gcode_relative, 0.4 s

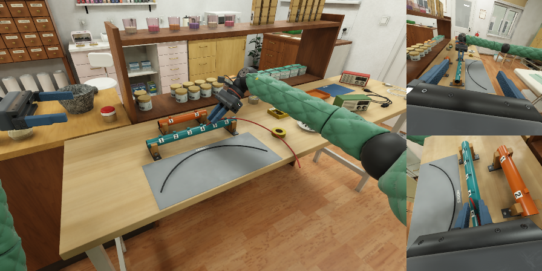R 838 206 930, -52 53 -67, 71 70 0, 21. L 489 498 1111, 61 -79 -7, -79 -61 -5, 110. Camera 146 31 1339, 79 24 -56, 29 -96 0

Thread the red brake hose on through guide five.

T1 G91 G1 X-4.9 Y4.6 Z0.2
